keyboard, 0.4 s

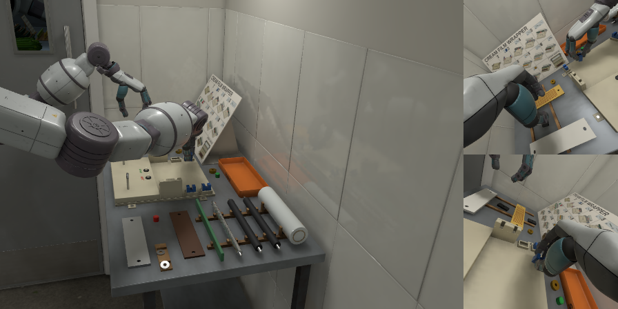R -131 604 1418, 0 98 21, -1 -21 98, 10, tips 22 43 153, 34 74 154, 8 74 154. L -363 506 1575, 0 100 0, -95 0 -30, 41, tips 21 -28 153, 33 -89 154, 9 -89 154. Base. Camera 1476, 2 39 92, 100 -5 0

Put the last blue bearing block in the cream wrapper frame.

R> a39 f2 w46 q14 x10 L> x1
